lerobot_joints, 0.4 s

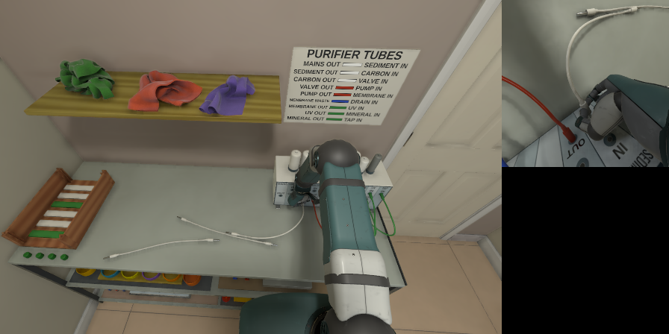R joints 2 69 85 15 -106, 619 -54 880, 30 -59 -75, -8 77 -63, 0, tips 18 36 105, 19 58 107, 7 45 63. Torso joints 844. Base. Head 2 48. Camera 19 176 1794, 67 2 -74, 4 -100 0
{"j1.pos": 1.7, "j2.pos": 69.2, "j3.pos": 84.6, "j4.pos": 15.2, "j5.pos": -105.9, "grip.pos": 0, "thumb_x.pos": 18.4, "thumb_y.pos": 36.2, "thumb_z.pos": 105.2, "index_x.pos": 18.9, "index_y.pos": 57.9, "index_z.pos": 107.4, "middle_x.pos": 6.7, "middle_y.pos": 44.7, "middle_z.pos": 63.1, "t1.pos": 843.7, "forward.pos": 0.0, "left.pos": 0.0, "turn_left.pos": 0.0, "pan.pos": 2.0, "tilt.pos": 48.0}

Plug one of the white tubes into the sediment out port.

{"j1.pos": 1.7, "j2.pos": 70.1, "j3.pos": 83.4, "j4.pos": 12.3, "j5.pos": -104.8, "grip.pos": 0, "thumb_x.pos": 20.4, "thumb_y.pos": 51.2, "thumb_z.pos": 97.1, "index_x.pos": 21.9, "index_y.pos": 42.9, "index_z.pos": 98.5, "middle_x.pos": 6.7, "middle_y.pos": 44.8, "middle_z.pos": 63.0, "t1.pos": 843.7, "forward.pos": -0.1, "left.pos": 0.0, "turn_left.pos": 0.0, "pan.pos": 2.0, "tilt.pos": 48.0}
